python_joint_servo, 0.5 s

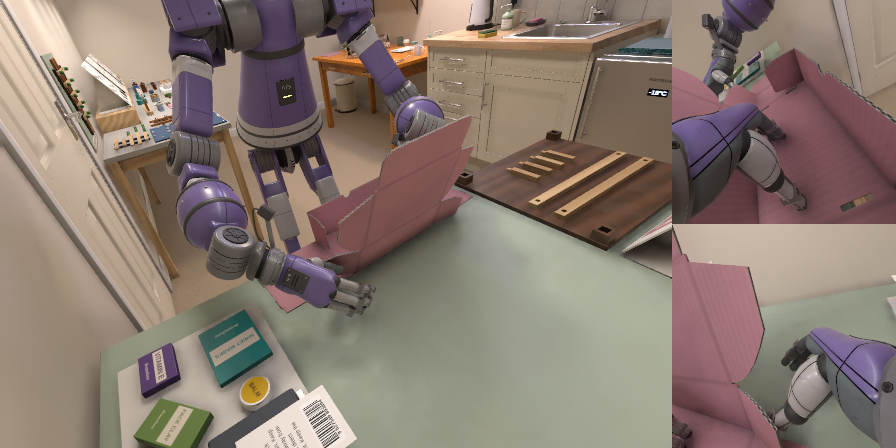R joints 58 21 -26 48 93 -55 -16, 591 -113 825, -19 76 -62, 97 22 -3, 69, tips 14 5 124, 21 89 126, 4 89 125, -13 90 122. L joints 42 24 -31 94 58 -73 -49, 443 68 797, 1 -1 -100, -23 97 -1, 85, tips 14 1 126, 20 -95 127, 4 -103 125, -12 -101 121. Torso joints 469. Base. Camera 1016 -284 1261, -78 29 -56, 43 89 -14
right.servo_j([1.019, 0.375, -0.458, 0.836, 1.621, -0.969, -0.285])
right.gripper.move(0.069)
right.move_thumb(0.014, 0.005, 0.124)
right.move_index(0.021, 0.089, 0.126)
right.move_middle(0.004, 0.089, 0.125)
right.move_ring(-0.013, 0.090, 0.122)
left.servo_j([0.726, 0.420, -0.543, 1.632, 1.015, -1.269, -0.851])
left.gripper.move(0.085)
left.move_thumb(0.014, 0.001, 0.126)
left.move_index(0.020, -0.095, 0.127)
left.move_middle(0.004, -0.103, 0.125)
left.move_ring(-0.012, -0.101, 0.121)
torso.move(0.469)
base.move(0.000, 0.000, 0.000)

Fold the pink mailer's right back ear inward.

right.servo_j([0.946, 0.364, -0.476, 0.916, 1.698, -1.068, -0.231])
right.gripper.move(0.070)
right.move_thumb(0.016, 0.003, 0.124)
left.servo_j([0.722, 0.417, -0.545, 1.616, 1.014, -1.264, -0.858])
left.gripper.move(0.069)
left.move_thumb(0.015, -0.004, 0.127)
left.move_index(0.020, -0.095, 0.128)
left.move_middle(0.004, -0.101, 0.125)
left.move_ring(-0.012, -0.102, 0.121)
